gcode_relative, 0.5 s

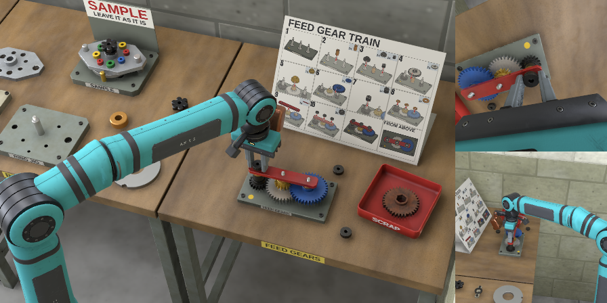R 558 -344 96, 0 0 -100, 9 100 0, 27. Camera -524 -809 1565, 57 29 -77, 36 -93 -8

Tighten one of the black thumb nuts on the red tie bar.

G91 G1 X0.3 Y0.4 Z-0.1 A-0.3 B-0.1 C-59.8 S18.6
